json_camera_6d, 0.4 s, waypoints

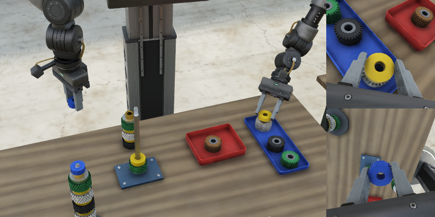R -246 -18 1276, -1 76 65, -65 -49 58, 35. L 364 18 1634, -41 91 -10, -86 -34 39, 46. Camera 1890, 1 -76 -64
{"right": {"position": [-0.246, -0.018, 1.276], "rotation": [-0.758, 0.417, -0.501, -0.652, -0.494, 0.576], "gripper": 0.035}, "left": {"position": [0.364, 0.018, 1.634], "rotation": [-0.318, -0.248, -0.915, -0.857, -0.338, 0.389], "gripper": 0.046}}

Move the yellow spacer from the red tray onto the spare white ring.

{"right": {"position": [-0.246, -0.018, 1.276], "rotation": [-0.758, 0.417, -0.501, -0.652, -0.494, 0.576], "gripper": 0.025}, "left": {"position": [0.362, 0.028, 1.639], "rotation": [-0.318, -0.248, -0.915, -0.857, -0.337, 0.390], "gripper": 0.037}}
